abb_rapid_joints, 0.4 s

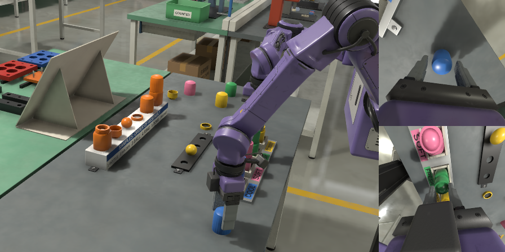R joints 93 23 88 110 -53 -108 38, 394 2 119, 0 0 -100, 99 -10 0, 33. L joints 150 25 -14 118 -19 -35 37, 410 388 43, -1 0 -100, -48 88 0, 66. Torso joints 703. Base. Camera 318 1276 682, 19 -88 -42, -96 -25 9
T_ROB_R: MoveAbsJ [93.4,22.8,88.4,110.2,-52.6,-107.7,37.6], vmax, fine, tool0;
T_ROB_R: g_MoveTo 32.6;
T_ROB_L: MoveAbsJ [150.3,24.9,-14.1,117.8,-19.2,-34.6,37.1], vmax, fine, tool0;
T_ROB_L: g_MoveTo 66.3;
Set_torso [703.5];
Set_base [0.0,0.0,0.0];

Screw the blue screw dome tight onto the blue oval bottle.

T_ROB_R: MoveAbsJ [94.2,22.8,88.6,110.2,-51.6,-107.9,37.7], vmax, fine, tool0;
T_ROB_L: MoveAbsJ [149.0,25.0,-13.9,117.6,-19.7,-33.1,36.8], vmax, fine, tool0;
Set_base [-0.1,0.0,0.0];
